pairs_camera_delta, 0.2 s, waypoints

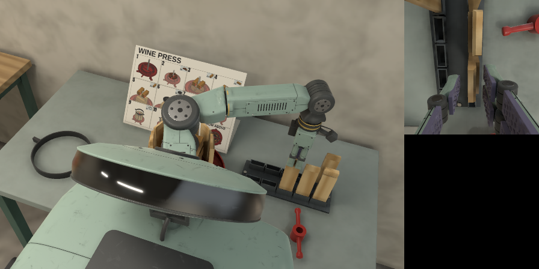R 287 73 1184, -6 70 71, -32 66 -68, 27. Base. Camera 1068, 6 -69 -72

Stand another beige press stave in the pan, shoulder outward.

position x=-1 y=+5 z=+5 rotation rx=+0.0 ry=+0.1 rz=+0.0 grip=-27 | base forward=+0 left=+0 turn_left=+0.0
